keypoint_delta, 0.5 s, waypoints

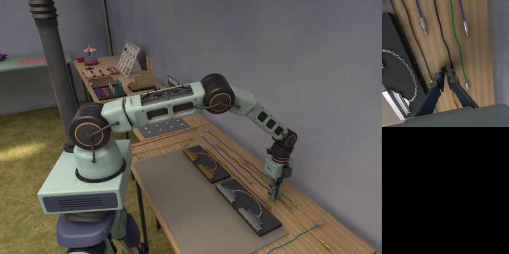R 330 771 837, 0 100 0, 89 0 46, 8. Base. Camera 791, -1 47 88, 100 1 0

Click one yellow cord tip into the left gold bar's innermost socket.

R558382412516500518506498488
